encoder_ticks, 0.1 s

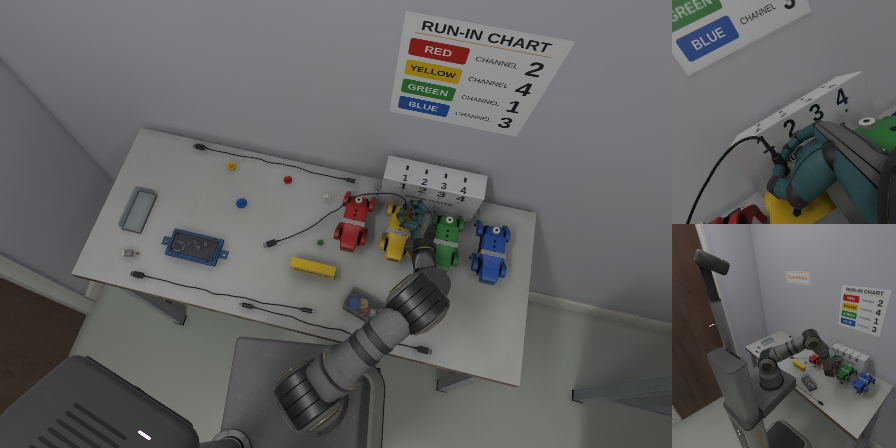R joints 49 57 10 105 -58 -60 92, 548 -175 113, 67 70 -25, 73 -69 0, 1, tips 15 28 90, 17 46 92, 6 38 52. Torso joints 591. Base. Camera 13 -56 1245, 38 4 -92, 10 -100 0
2607,2693,2163,3238,1392,1360,3099,1,15,28,90,17,46,92,6,38,52,591,0,0,2048

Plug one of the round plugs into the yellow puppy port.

2608,2693,2164,3243,1394,1357,3095,2,17,27,90,17,47,92,5,38,52,591,0,0,2048
